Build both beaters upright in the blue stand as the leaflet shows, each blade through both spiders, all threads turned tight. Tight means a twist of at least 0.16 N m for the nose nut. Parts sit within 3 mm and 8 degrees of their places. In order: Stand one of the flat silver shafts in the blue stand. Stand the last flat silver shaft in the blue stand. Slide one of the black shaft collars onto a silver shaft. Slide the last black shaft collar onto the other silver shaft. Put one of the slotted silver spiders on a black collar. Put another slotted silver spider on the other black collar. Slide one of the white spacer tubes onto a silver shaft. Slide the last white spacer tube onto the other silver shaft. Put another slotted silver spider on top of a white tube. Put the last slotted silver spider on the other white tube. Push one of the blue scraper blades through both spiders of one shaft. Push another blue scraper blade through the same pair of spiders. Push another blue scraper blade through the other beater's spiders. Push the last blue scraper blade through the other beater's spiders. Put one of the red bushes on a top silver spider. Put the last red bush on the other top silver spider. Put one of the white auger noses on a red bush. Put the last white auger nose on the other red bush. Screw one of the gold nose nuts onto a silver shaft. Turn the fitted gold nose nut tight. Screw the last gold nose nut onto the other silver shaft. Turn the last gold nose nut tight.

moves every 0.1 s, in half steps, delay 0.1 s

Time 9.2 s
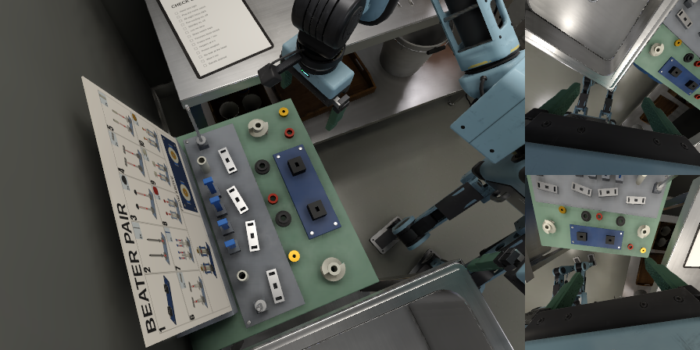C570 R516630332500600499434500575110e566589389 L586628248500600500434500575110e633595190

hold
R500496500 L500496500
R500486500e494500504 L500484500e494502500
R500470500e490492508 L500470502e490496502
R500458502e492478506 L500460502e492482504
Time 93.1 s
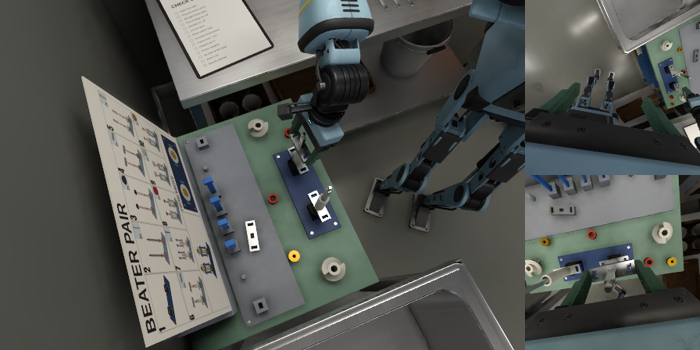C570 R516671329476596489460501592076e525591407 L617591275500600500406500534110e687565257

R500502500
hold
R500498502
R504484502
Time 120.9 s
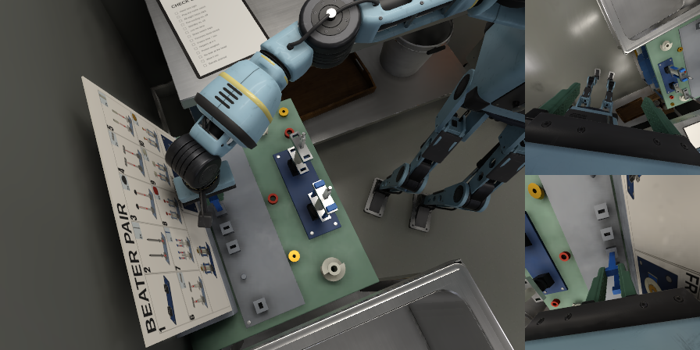C570 R466676299501600496407499464021e521603351 L617591275500600500406500534110e686565257

R534410515500498500500
R554416523
R571424531502498500500
R581432535
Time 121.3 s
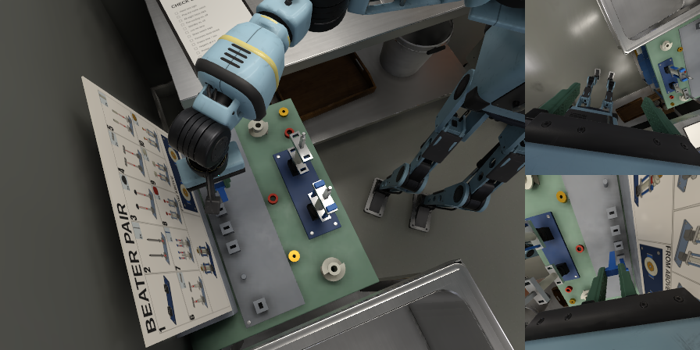C570 R473658302500600496407499464021e518595366 L617591275500600500406500534110e686565257

R587442537502496498500
R591450538
R595462542504498498500
R599470544504498498500
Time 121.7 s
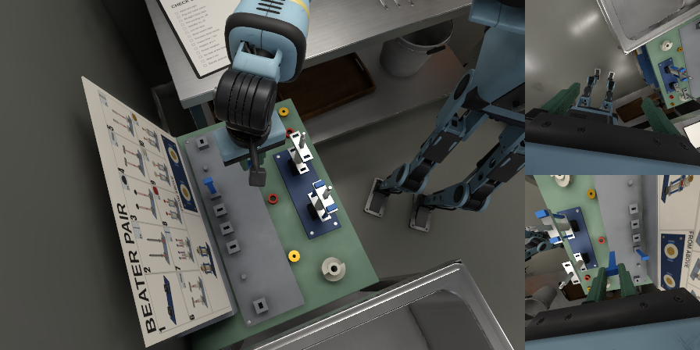C570 R491645310499600497408498462021e518592383 L617591275500600500406500534110e686565257

R601484542504496498500
R597498540502496498500
R575506533502496498500
R548508523502498498500
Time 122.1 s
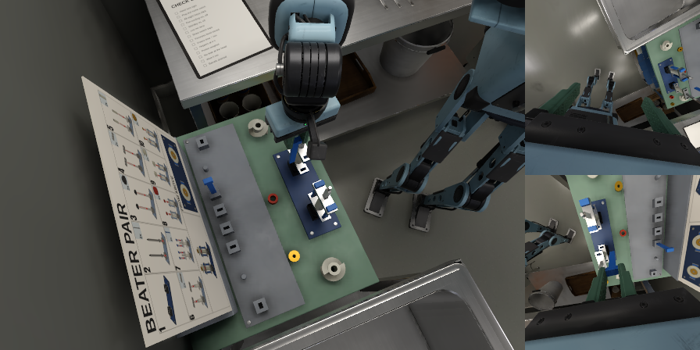C570 R512641319499600499409499460021e521591396 L617591275500600500406500534110e686565257

R524506512
hold
hold
R500508500498498500500
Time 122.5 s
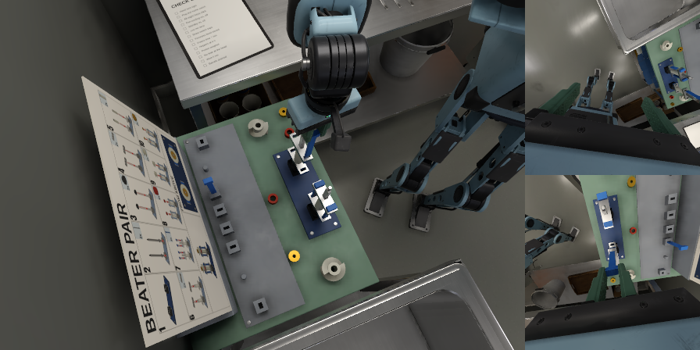C570 R519642322500600500409500459021e522591399 L617591275500600500406500534110e686565257

R498518502496496498500
R498528502496496498500
R498540502
R500562500
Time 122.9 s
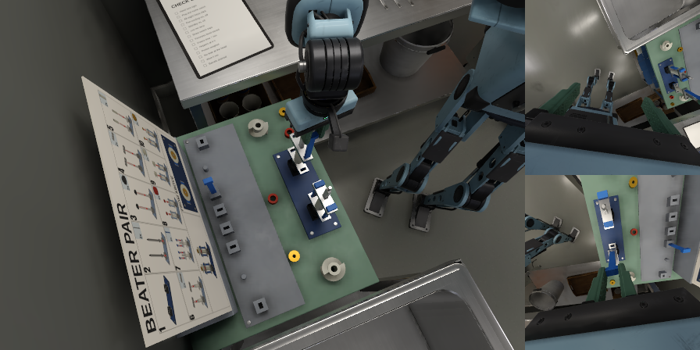C570 R519645322501600498410500457021e522591400 L617591275500600500406500534110e686565257

R502578500
R502574500
R500560500
R500542500
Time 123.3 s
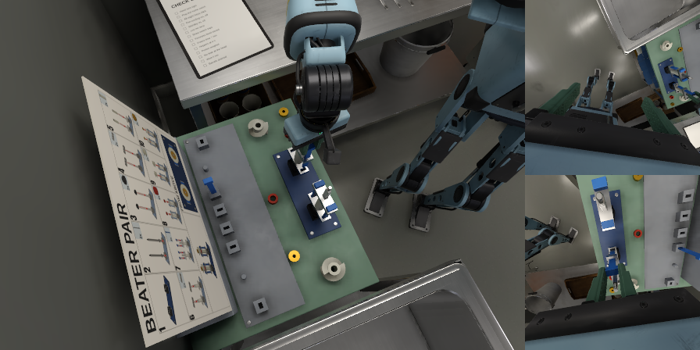C570 R519660322501600498410500457021e522592399 L617591275500600500406500534110e686565257

R500530500
R500522500
R500518500
R500510500500500502500
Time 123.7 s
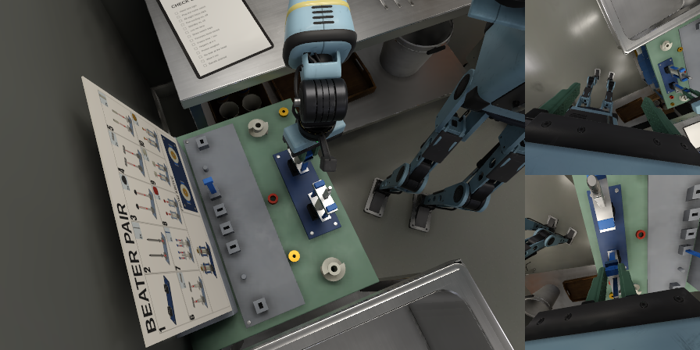C570 R519668322500600498410500457021e522593397 L617591275500600500406500534110e686565257

hold
R502502500
hold
hold
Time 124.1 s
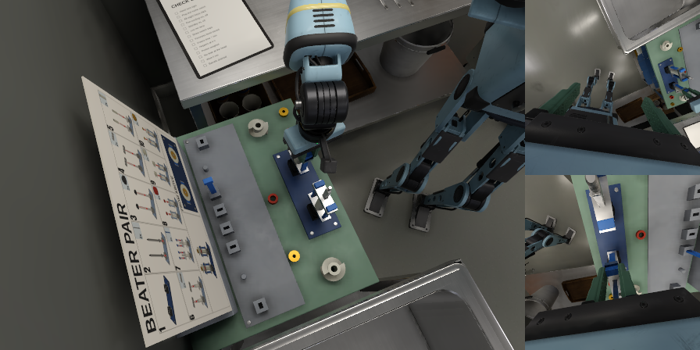C570 R519669322499600498410499457021e521593397 L617591275500600500406500534110e686565257

R500502500500500500510
hold
hold
hold
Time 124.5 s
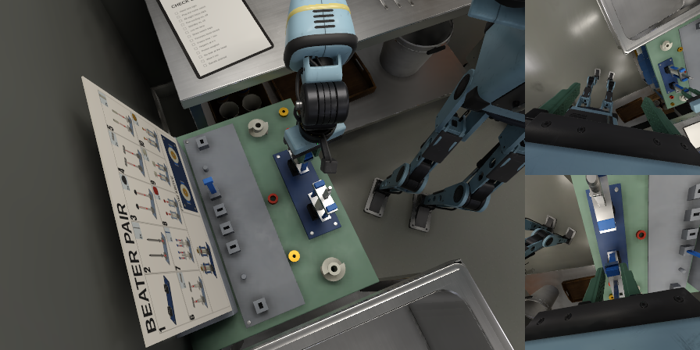C570 R519669322499600498410499457031e521593397 L617591275500600500406500534110e686565257

R498496500
R498482500
R498466498
R494448488
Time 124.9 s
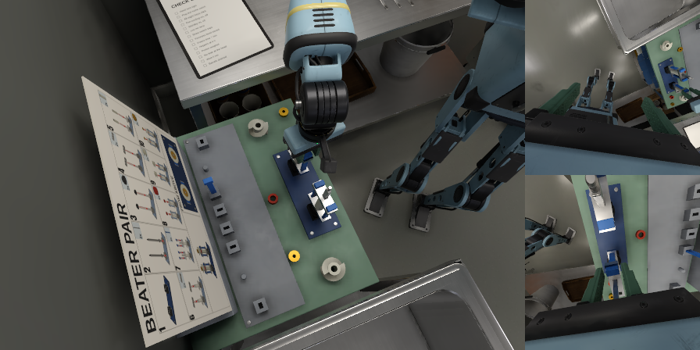C570 R519668322499600498410499457031e522593397 L617591275500600500406500534110e686565257

R482438474500502498505
R457444455
R433458445500504498500
R413482451
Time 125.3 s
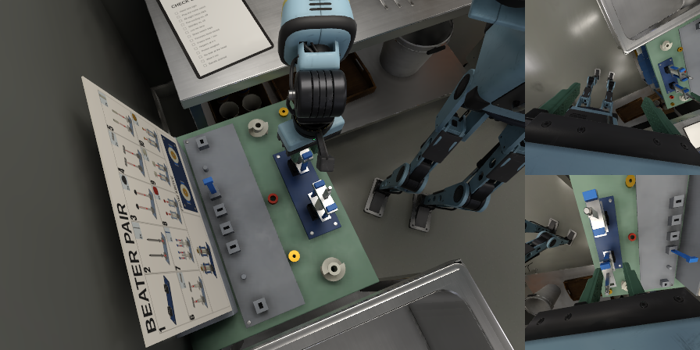C570 R514656317500600498409499458036e521592394 L617591276500600500406500534110e686565257

R399506466498504500500
R396526482
R396538494498504502500
R398546502498504502500
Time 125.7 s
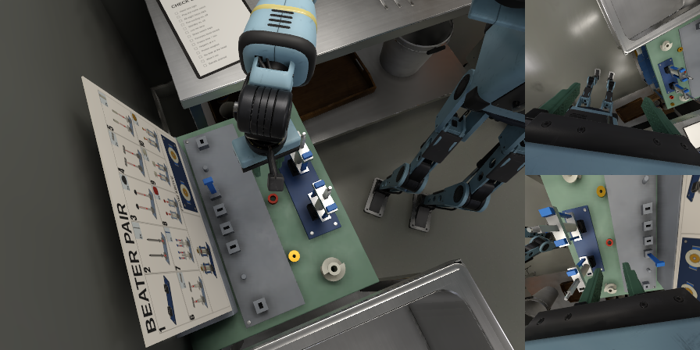C570 R493655309502600497408500460036e518594383 L617591275500600500406501534110e686565257

R398554506498504500500
R404556508e499516440
R412552508500502502500
R430538507
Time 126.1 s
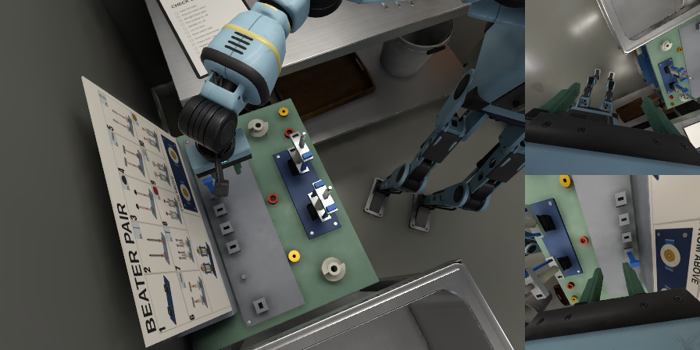C570 R472666310503600496407501463036e518598371 L617591275500600500406500534110e686565257

R454528507500502502500
R476516504
hold
hold
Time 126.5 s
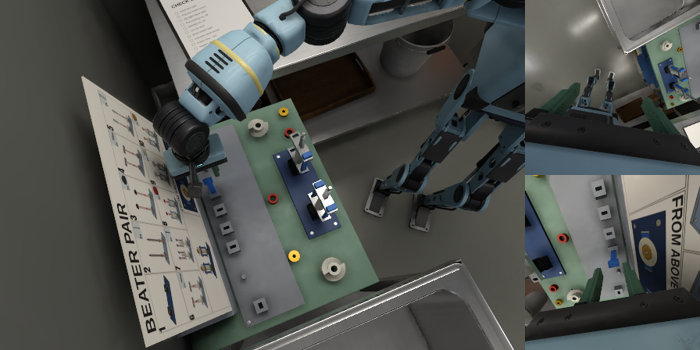C570 R461672311502600496407500464036e519602361 L617591275500600500406500534110e686565257

hold
R498518500498502502500
R498536498
R498538498
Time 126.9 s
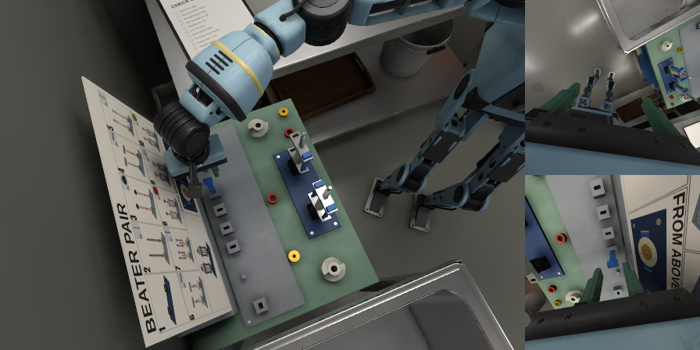C570 R461674311501600495407499464036e519602361 L617591275500600500406500534110e686565257

R500528498
R500514500
hold
hold
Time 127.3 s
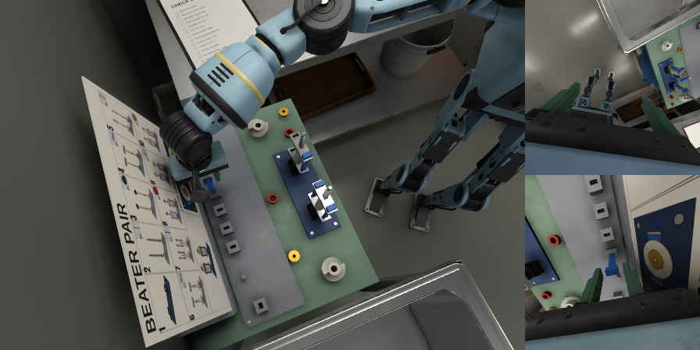C570 R461680311501600495406499465036e520605359 L617591275500600500406500534110e686565257

R500500500500500500464
hold
hold
hold
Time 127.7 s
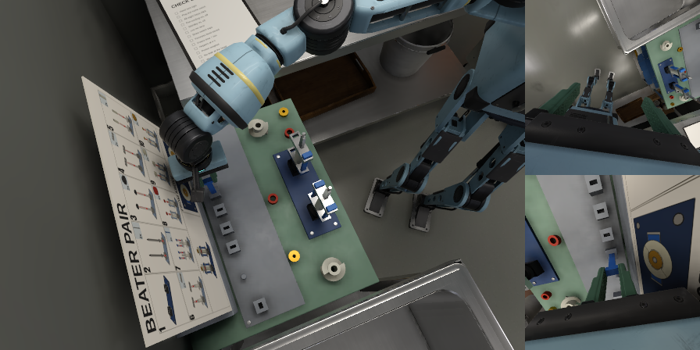C570 R461680311501600495406499465021e520605359 L617591275500600500406500534110e686565257

R500498500
R500484500
R502464500
R506436502
R514416506
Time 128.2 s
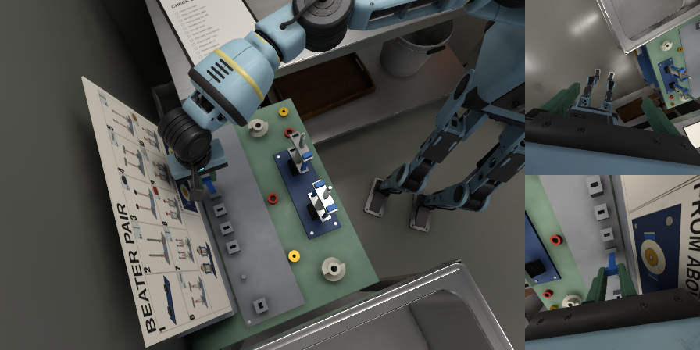C570 R461676311501600495407499465021e519604360 L617591275500600500406501534110e686565257

R536410517
R556414527502498500500
R569424535502496500500
R579432539502496498500
